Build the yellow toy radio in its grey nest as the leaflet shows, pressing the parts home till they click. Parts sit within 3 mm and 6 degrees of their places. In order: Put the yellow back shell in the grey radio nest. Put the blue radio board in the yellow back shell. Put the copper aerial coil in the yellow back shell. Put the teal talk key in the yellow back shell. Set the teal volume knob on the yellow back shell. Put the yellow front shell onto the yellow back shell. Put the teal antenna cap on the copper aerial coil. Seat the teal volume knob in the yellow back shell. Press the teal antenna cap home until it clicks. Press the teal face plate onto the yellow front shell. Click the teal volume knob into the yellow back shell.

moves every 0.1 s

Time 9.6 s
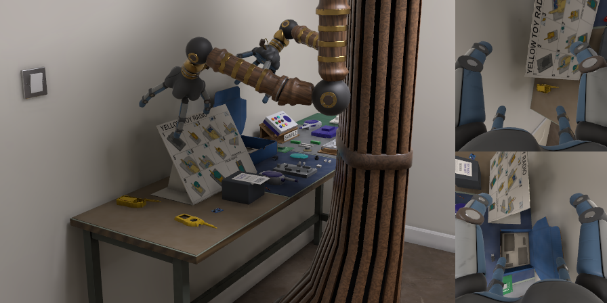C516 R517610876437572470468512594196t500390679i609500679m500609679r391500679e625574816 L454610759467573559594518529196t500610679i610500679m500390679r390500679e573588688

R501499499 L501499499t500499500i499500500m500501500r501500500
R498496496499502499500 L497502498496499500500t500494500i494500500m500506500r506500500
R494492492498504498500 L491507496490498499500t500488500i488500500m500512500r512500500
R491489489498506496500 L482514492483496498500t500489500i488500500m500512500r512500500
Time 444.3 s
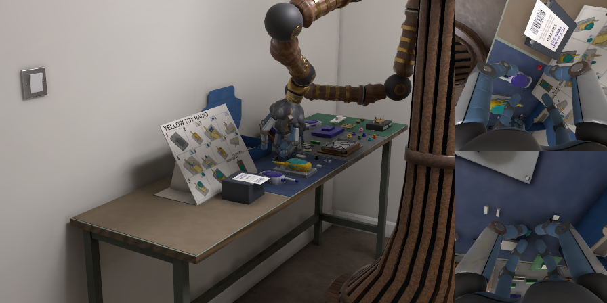C516 R561689885493599512450486585031t500475679i525500678m500526679r475500679e670616872 L540653791466594509428480433080t500550679i550500679m500450679r450500679e540535699

R500497502
R500496502
R501494500
R502493499
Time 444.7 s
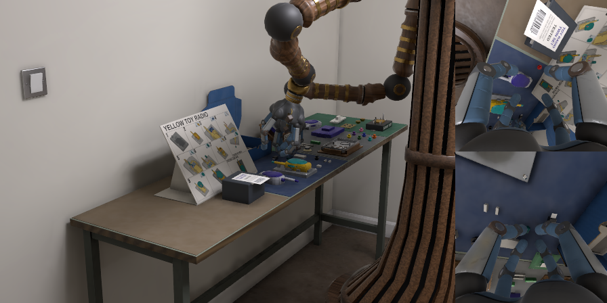C516 R561687885493599512450486585031t500475679i525500678m500526679r475500679e670616872 L540653791466594509428480433080t500550679i550500679m500450679r450500679e540535699

R504493498
R505493497
R504495498
hold
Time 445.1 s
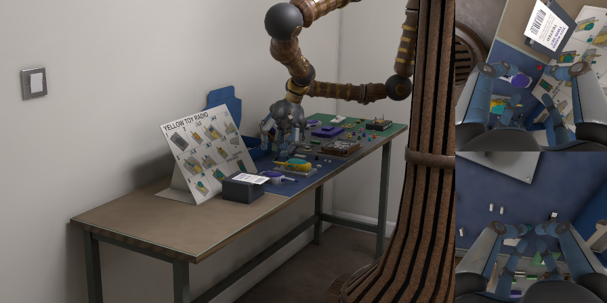C516 R562685884493599512450486585031t500475679i525500678m500526679r475500679e671616872 L540653791466594509428480433080t500550679i550500679m500450679r450500679e540535699

hold
R500499500
hold
hold
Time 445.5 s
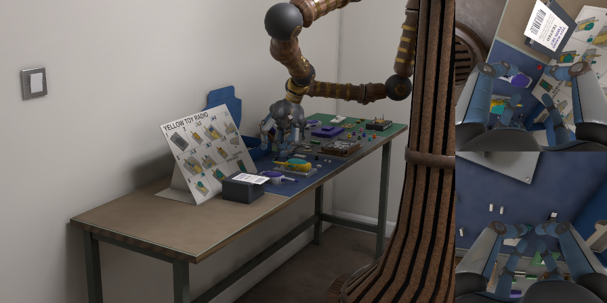C516 R562685884493599512450486585031t500475679i525500678m500526679r475500679e671616872 L540653791466594509428480433080t500550679i550500679m500450679r450500679e540535699

R500499499
hold
R501500500
hold
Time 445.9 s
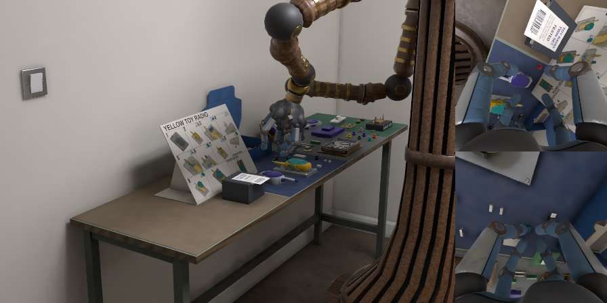C516 R561685884493599512450486585031t500475679i525500678m500526679r475500679e671616872 L540653791466594509428480433080t500550679i550500679m500450679r450500679e540535699

hold
Rt500512501m500491500
hold
Rt500510500m500491500
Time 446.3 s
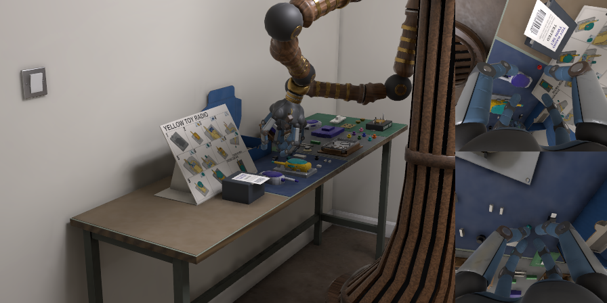C516 R561685884493599512450486585014t500485680i525500678m500519679r475500679e671616872 L540653791466594509428480433080t500550679i550500679m500450679r450500679e540535699

Rt500504499m500492500
hold
Rm500496499
hold
hold
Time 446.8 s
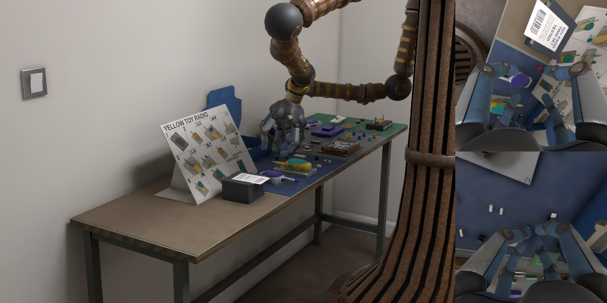C516 R561685884493599512450486585005t500487679i525500678m500512679r475500679e671616872 L540653791466594509428480433080t500550679i550500679m500450679r450500679e540535699

hold
hold
hold
R502499501
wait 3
R502502498502496501500
